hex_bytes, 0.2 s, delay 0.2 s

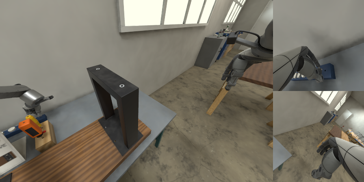R 369 196 316, 0 100 0, 59 0 80, 62, tips 12 12 134, 25 90 135, 6 90 135, -11 91 131. L -750 567 436, -14 98 -16, 92 7 -38, 0, tips 18 -39 122, 19 -61 124, 7 -47 71, -11 -44 63. Base. Head -2 37. Camera 1291, 0 61 79, 100 0 0

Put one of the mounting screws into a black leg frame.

8008008008008008006728008008008008008008008008008008008008038017F4800800800FFF800800800800800800800800800800800800800800800800800
